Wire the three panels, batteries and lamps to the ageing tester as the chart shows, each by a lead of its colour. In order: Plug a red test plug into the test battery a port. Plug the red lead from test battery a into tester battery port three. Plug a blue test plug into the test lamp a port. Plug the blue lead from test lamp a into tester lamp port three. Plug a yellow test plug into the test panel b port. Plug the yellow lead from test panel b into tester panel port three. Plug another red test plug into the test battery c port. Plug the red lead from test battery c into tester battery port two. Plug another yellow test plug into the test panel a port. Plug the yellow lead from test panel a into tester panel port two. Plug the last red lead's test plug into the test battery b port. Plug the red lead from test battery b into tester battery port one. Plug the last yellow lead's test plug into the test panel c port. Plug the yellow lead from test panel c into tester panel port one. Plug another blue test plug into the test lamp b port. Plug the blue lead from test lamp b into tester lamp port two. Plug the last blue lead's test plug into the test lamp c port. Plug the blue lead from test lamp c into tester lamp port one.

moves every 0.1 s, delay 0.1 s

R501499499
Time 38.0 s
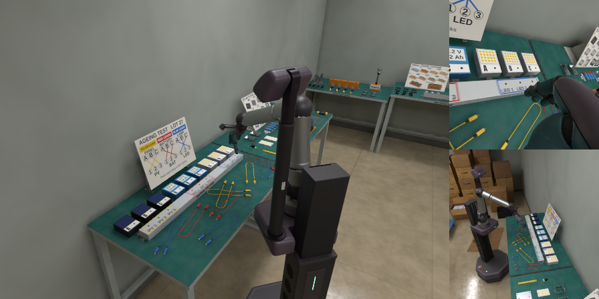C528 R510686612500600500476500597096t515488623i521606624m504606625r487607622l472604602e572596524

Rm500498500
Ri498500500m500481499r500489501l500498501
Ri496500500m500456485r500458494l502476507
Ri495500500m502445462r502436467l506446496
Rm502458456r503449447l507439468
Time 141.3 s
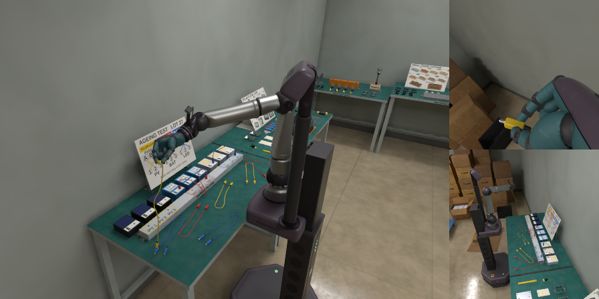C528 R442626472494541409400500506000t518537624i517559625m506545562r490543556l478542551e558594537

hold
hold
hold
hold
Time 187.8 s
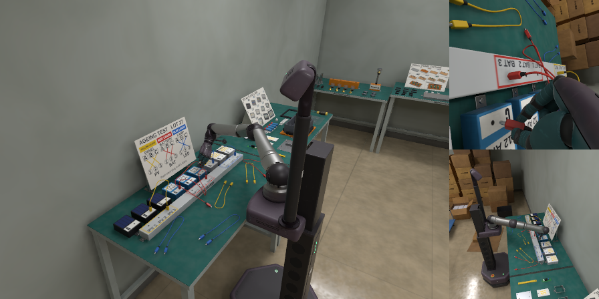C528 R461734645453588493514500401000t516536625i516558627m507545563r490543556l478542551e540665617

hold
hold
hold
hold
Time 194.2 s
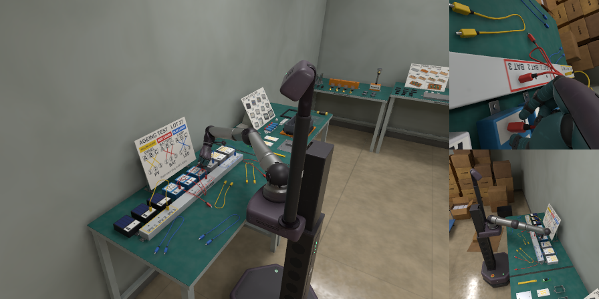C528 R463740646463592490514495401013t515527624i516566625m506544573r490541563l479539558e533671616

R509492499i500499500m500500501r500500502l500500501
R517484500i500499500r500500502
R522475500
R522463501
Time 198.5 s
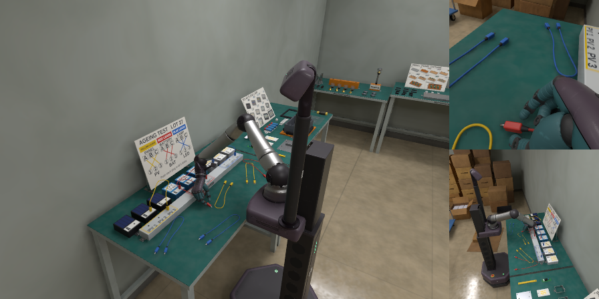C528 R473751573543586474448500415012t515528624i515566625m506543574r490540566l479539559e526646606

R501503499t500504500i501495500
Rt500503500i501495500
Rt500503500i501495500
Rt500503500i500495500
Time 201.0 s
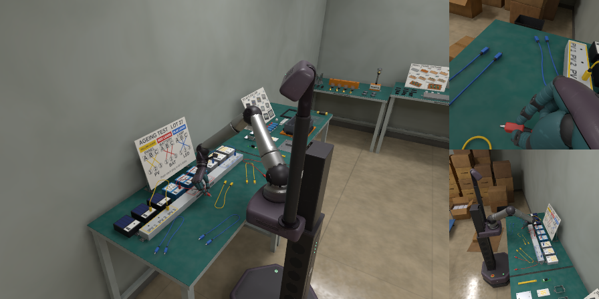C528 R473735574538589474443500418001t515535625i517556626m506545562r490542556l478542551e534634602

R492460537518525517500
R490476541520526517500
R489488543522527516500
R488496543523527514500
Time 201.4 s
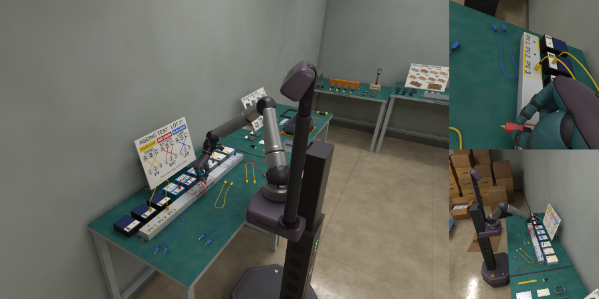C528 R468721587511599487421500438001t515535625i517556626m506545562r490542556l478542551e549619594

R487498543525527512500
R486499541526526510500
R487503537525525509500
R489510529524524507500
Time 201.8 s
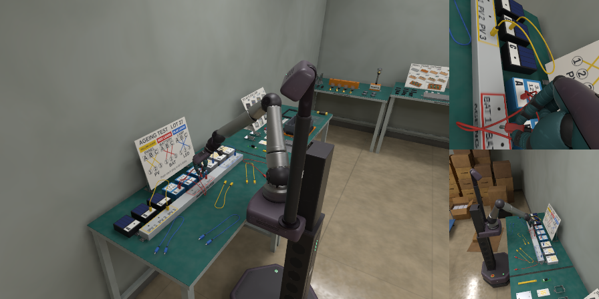C528 R462720602496599513406501465001t514535625i517556626m506545562r490542556l478542551e554613587

R492520521520519505500
R495530512514513503500
R498533506
R500530501t505517494r500501500
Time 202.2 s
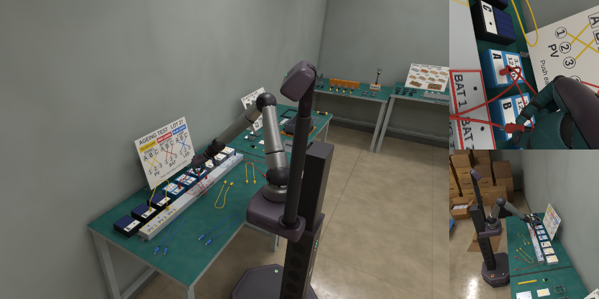C528 R459727610495594533401500485001t514535625i517556626m506545562r490542556l478542551e547611584

R501520500502501500500
hold
R500504499
hold
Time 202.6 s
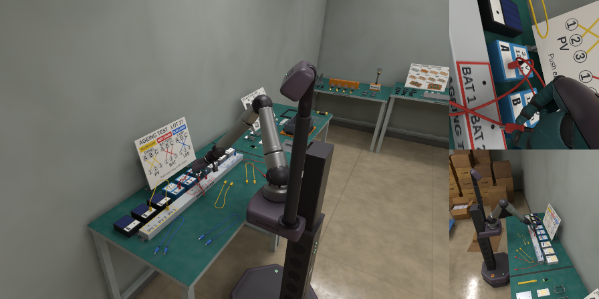C528 R459734610495593535401500486001t515535625i517556626m506545562r490543556l478542551e543615588

hold
hold
R502497499
R503493498
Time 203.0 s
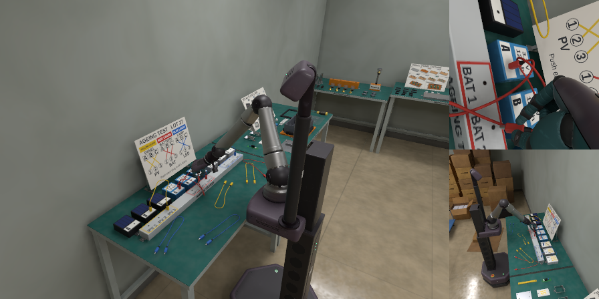C528 R459734610495593535401500486001t515535625i517556626m506545562r490543556l478542551e543616588

R504486497
R504480497
R504474498
R502470499
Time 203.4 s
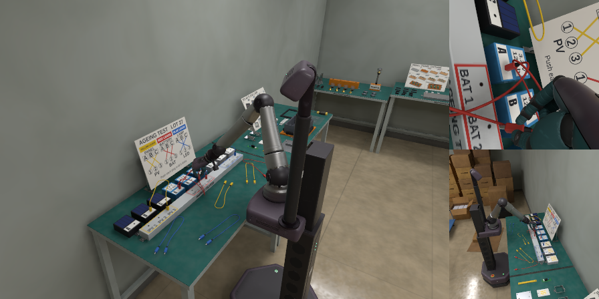C528 R460730609495593535401500486001t515535625i517556626m506545562r490543556l478542551e544613586

R500467501
R497467503
R493472507
R488479511
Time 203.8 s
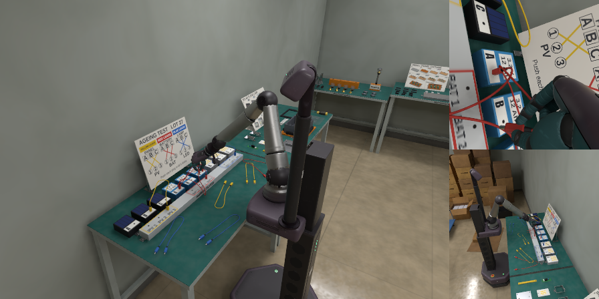C528 R460721610495593535401500486001t515535625i517556626m506545562r490543556l478542551e547608578

R483492514
R481505514
R485518510
R492526505
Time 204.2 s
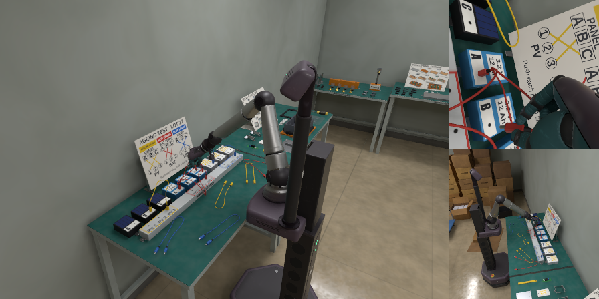C528 R454717614495593535401500486001t515535625i517556626m506545562r490543556l478542551e544607577

R497531502
R501532500
R505531497
R510527493
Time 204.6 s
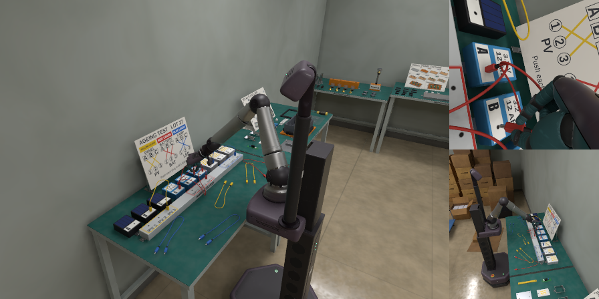C528 R452727615495594535401500486001t516535625i517556626m506545562r490543556l478542551e539613583

R515519488
R517511486t501517494i502483493
R515504487
R511501491
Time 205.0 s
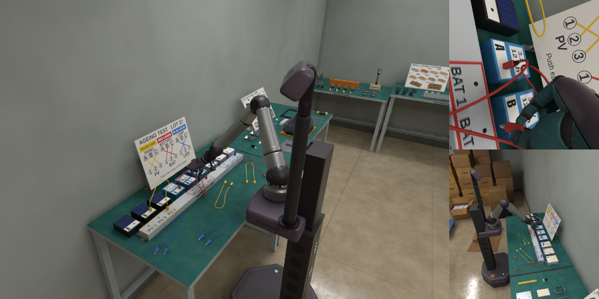C528 R456733612495593535401500486001t515535625i517556626m506545562r490543556l478542551e540616588

R506500494
hold
R502500499
hold
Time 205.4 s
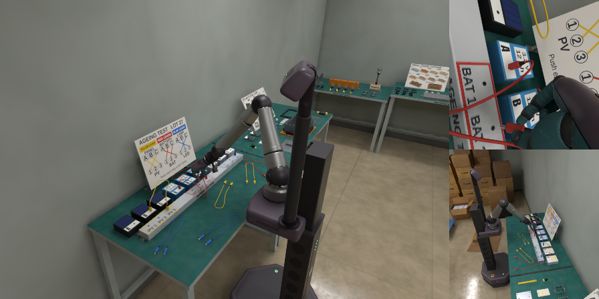C528 R459734610495593535401500486001t515535625i516556626m506545562r490543556l478542551e542615588

hold
R503505499
R504509498
R503511499t502516495i503484494
R501510501
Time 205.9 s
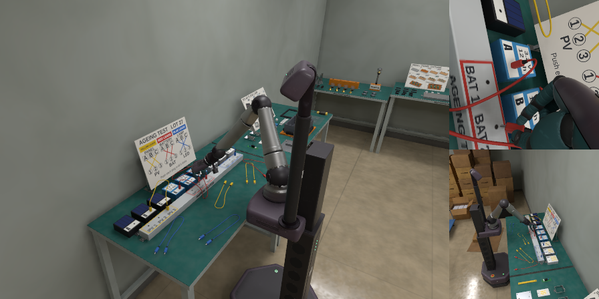C528 R459736610495593535401500486001t515535625i516556626m506545562r490543556l478542551e542616589

R499508503
R498507503
R500503500500500501500
R502501496500500503500t502515495
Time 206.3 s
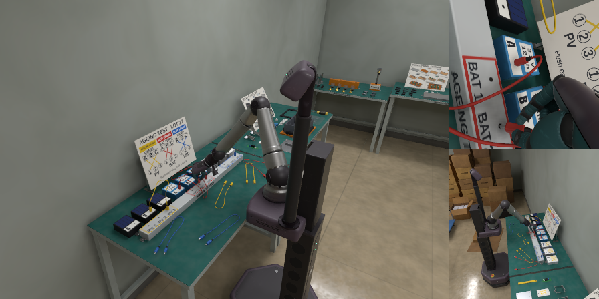C528 R459739611495593535401500486001t514535625i517556626m506545562r490543556l478542551e541619591

R504500493499500504500
R505500493499500504500
R505500492499500504500e517508511
R505500492500500504500
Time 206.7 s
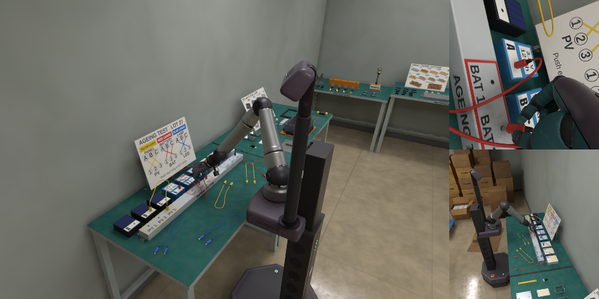C528 R459738609491593535401496486001t513535624i517556626m506545562r490543556l478542551e544620594

hold
hold
hold
hold
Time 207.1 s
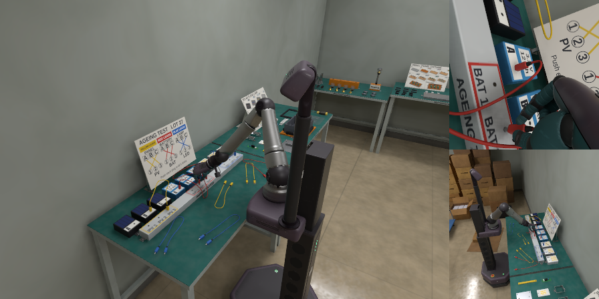C528 R460738608489593535401493487001t513535624i517556626m506545562r490543556l478542551e548622596

R502501496t504522492i504477490m500500501
R502501495t505528488i505471486
Rt505529488
hold
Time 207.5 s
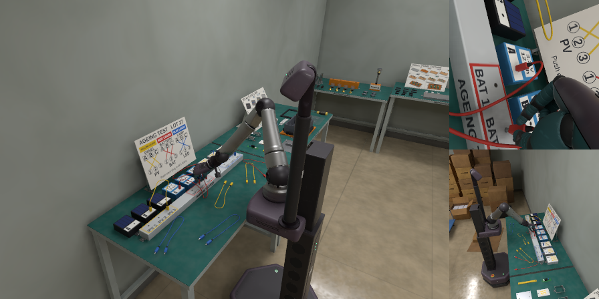C528 R460738607488593535401493487000t513536624i516556626m506545563r490543556l478542551e548622596

R502501499i506470485
R503503500
R504505500
R504507500
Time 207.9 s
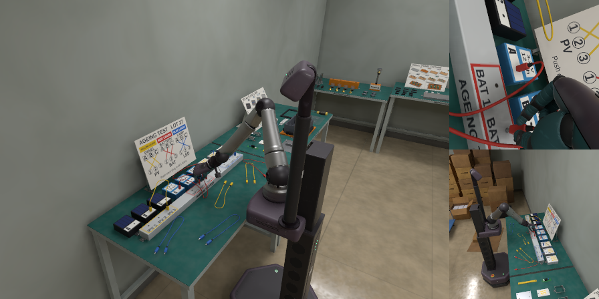C528 R460739607488593535401493486000t512536624i516556626m506545563r490543556l478542551e548622596

R504508500
R504509500
R504508501t508528488
R503505503t506519492i503482491
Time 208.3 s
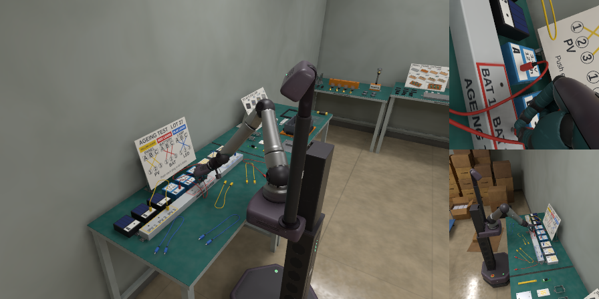C528 R461741607488593534401493486000t511542623i517548624m506545563r490543556l478542551e548624598

R503504503t506513495i502487494l500500501
Rt505507498i501492497m500500502r500499501l501499501
Rt504502500i499497499m500499503r500499503l501499502
R502501502500500500500m500499504r500499504l501499503
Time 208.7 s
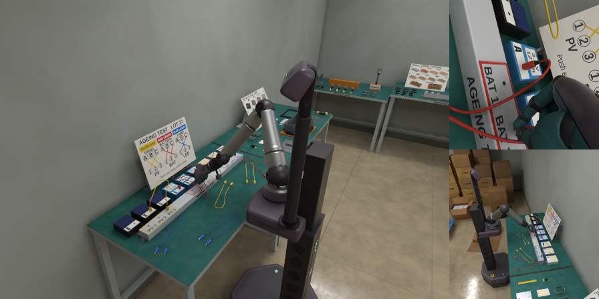C528 R461742607488593534401493486000t512542623i518550625m506545564r490542557l478541552e548624598

Rm500499504l500499503
Rt504505499i501495498r500499503l500499503
Rm500500502
hold
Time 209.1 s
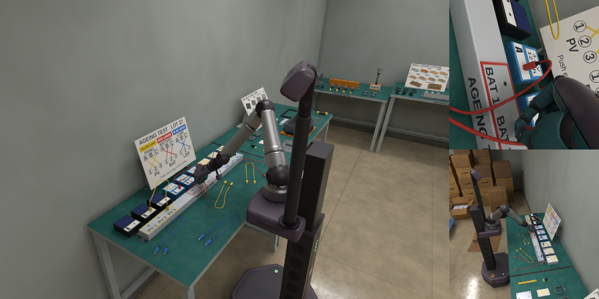C528 R461742606488593534401493486000t512540623i517550625m506544569r490541561l478540556e548625599

Rm500500501
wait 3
R502498503
R502496502t503500500i499500500m500500501r500500501l501500501
R502491500t503493501i498509501m500500503r500500502l500500502
R502485499t503488501i498515501m500500504r500499503l501499503
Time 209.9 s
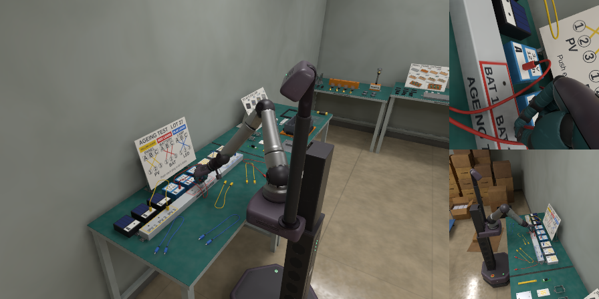C528 R461741607488593534401493486000t512540624i517551625m506544570r490541562l479540557e548624599

R502480498i498515500r500499503
R501477498t500493500m500500502r500500502
R500476502i499503500l500500501
R499477507
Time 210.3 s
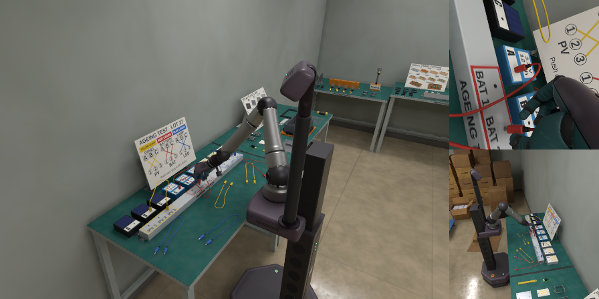C528 R462735606488593534401493486011t515529624i515566625m506544574r490540566l479539559e550620595

R498480512
R498483516
R497487518
R497489518
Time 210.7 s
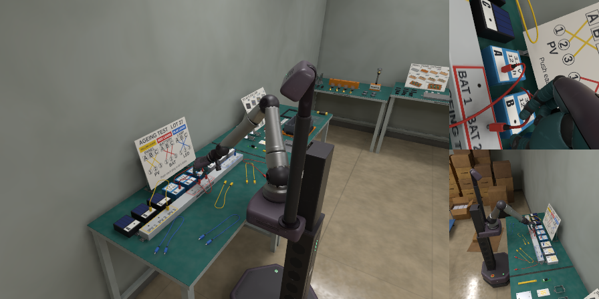C528 R461729610488593534401493486011t515528624i515566626m506544574r490540566l479539560e552616591

R498493514
R499495510
hold
hold
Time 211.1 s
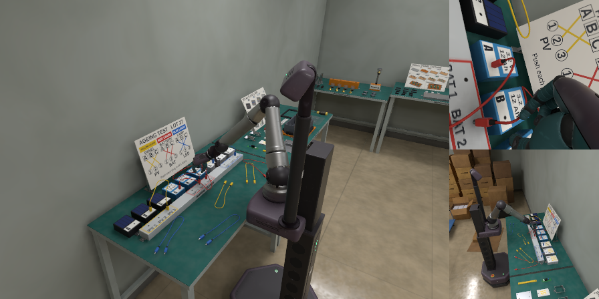C528 R460727615488593534401493486011t515528624i515566626m506544574r490540566l479539560e552616591

hold
hold
hold
hold
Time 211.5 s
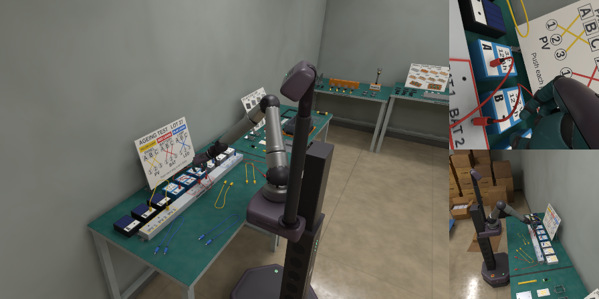C528 R459727615488593534401493486011t515528624i515566626m506544574r490540566l479539560e552616591

hold
hold
R501502498501494500500
R501505497502487500500
R501507497503482500500
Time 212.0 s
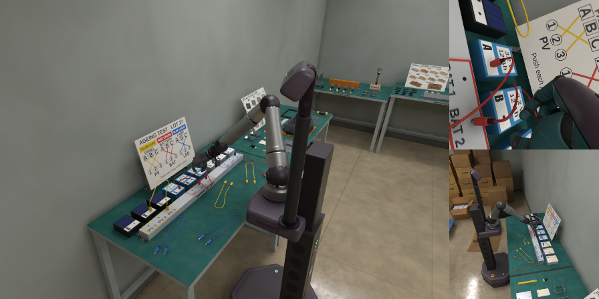C528 R459727615488593534401493486011t515528624i515566626m506544574r490540566l479539560e553616591

R500508497504480500500
R500507497504480500500
R500508496504480499500
R500508496504480499500
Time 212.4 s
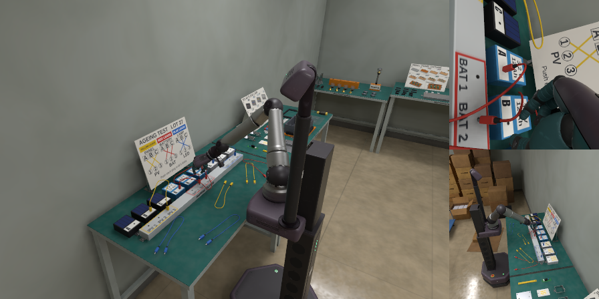C528 R459729614482592535406494467011t515529624i515566626m506544574r490540566l479539560e559624599

R500508496504480499500
R500508497503480500500
R500508496503480500500
R500508497503480500500e508524515
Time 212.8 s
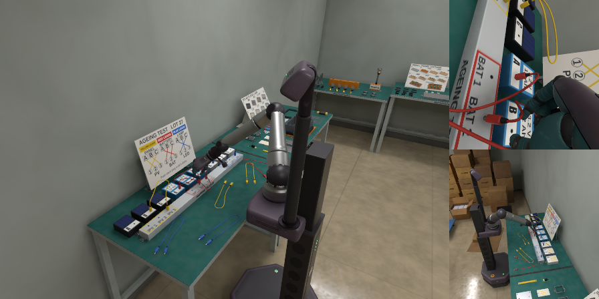C528 R459732613474590534417497444011t515529624i515566626m506544574r490540566l479539560e563631605

R501508496504480500500
R503511494503486500500
R506513492
R507513492
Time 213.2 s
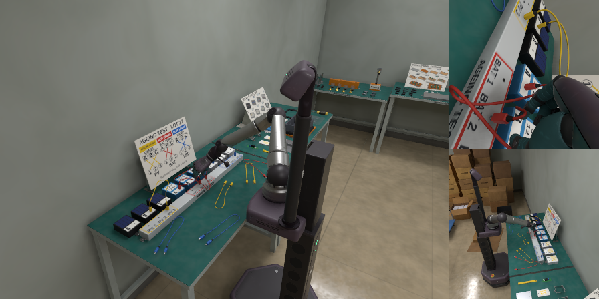C528 R458734612467589531430499429011t515529624i515566626m506544574r490540566l479539560e566639610

R507510493t500505500i501494500
R505507495
R504504496t500505500i501494500
Rt500504500i501494500
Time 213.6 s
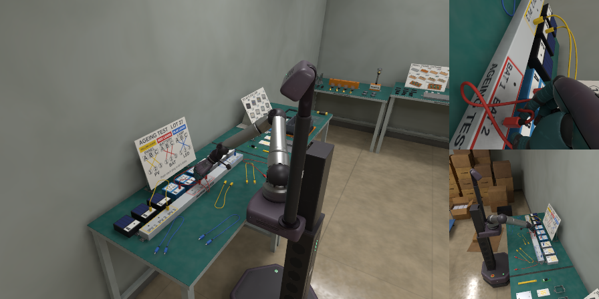C528 R460738610466589531433500426008t515531624i515564626m506544574r490540566l479539560e566641611

Rt500503500i501494500
Rt500504500i500494500
Rt500504500i500494499
Rt500504500i501494499
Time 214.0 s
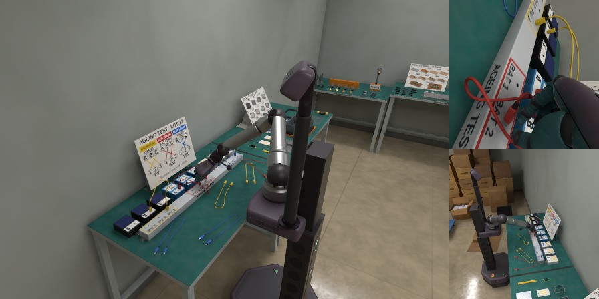C528 R461739609466589530433500426000t515536624i516556626m506544574r490540566l479539560e567641611

Rt500504500i501495499
Rt500504500i501496499
Rt500505500i500496499
Rt500506500
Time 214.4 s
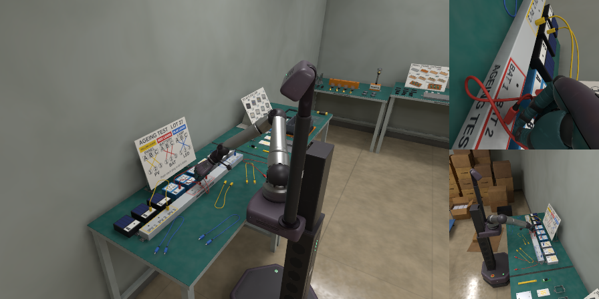C528 R461739609466589531433500426000t515539625i517552626m506544574r490540566l479539560e567641611

Rt500507500
R501500499t500506499i500497499
Rt501509497i502491497m500500499r500500499l500500499
Rt502515495i503485495m500500497r500500497l501500497
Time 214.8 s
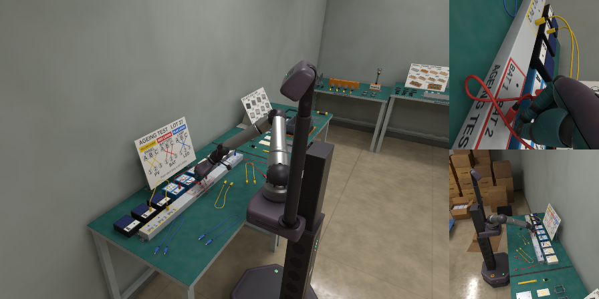C528 R461739609466589531433500426000t514541626i516553626m506544574r490540566l479539560e567641611

Rt502518493i503481492
Rm500500497r500500497l501501497
Rm500500497r500500497l501500497
Rm500500497l501500498
